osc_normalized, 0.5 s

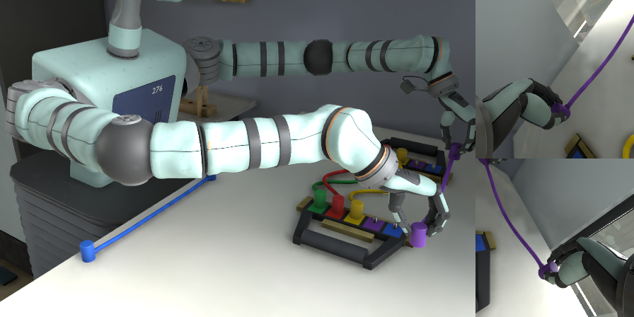R 748 -42 111, 18 9 -98, 87 44 21, 15, tips 13 25 104, 20 52 105, 5 54 105. L 731 309 110, 0 0 -100, -98 18 0, 14, tips 14 -25 104, 20 -52 105, 5 -53 105. Base. Camera 862 -698 516, -51 75 -43, 83 56 0

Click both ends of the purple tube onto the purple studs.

[-0.448, 0.554, 0.006, -0.040, 0.058, 0.254, 1.00, 0.002, 0.051, -0.031, -0.004, -0.022, -0.010, 0.000, -0.021, -0.012, -0.381, 0.292, -0.001, -0.004, -0.003, -0.369, 1.00, -0.003, 0.015, 0.007, 0.006, -0.006, 0.004, 0.006, -0.011, 0.009, 0.000, 0.000, 0.000]
